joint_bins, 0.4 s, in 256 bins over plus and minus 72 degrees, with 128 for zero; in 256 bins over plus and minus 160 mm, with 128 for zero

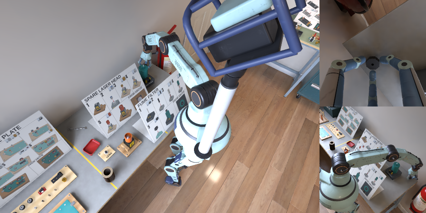R joints 46 75 47 7 50 -148, 484 -498 26, 9 -4 -100, -14 99 -5, 39, tips 0 -28 146, 23 14 146, -24 14 146. Torso joints 318. Base. Camera 72 664 1121, 13 -58 -80, -95 -29 6

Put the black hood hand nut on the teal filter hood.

128 129 127 128 128 128 71 128 126 130 131 131 131 125 129 131 128 128 128 128
